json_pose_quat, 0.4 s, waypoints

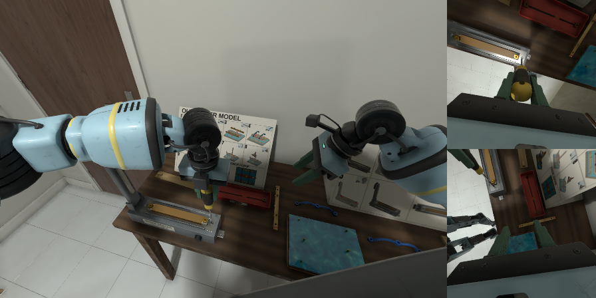R 391 -275 271, 22 41 -88, 88 -47 1, 50. L 397 -25 231, -1 -1 -100, -35 -94 1, 33. Base. Head -10 41. Camera 108 -15 642, 74 -14 -66, -18 -98 0
{"right": {"position": [0.391, -0.275, 0.271], "rotation": [0.121, -0.831, -0.502, -0.207], "gripper": 0.050}, "left": {"position": [0.397, -0.025, 0.231], "rotation": [0.004, 0.984, -0.180, -0.005], "gripper": 0.033}, "base": [0.000, 0.000, 0.000], "head": [-0.182, 0.715]}

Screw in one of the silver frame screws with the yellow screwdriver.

{"right": {"rotation": [0.121, -0.829, -0.505, -0.205], "gripper": 0.060}, "left": {"position": [0.397, -0.028, 0.231], "rotation": [0.001, 0.964, 0.264, -0.005], "gripper": 0.000}, "head": [-0.183, 0.714]}
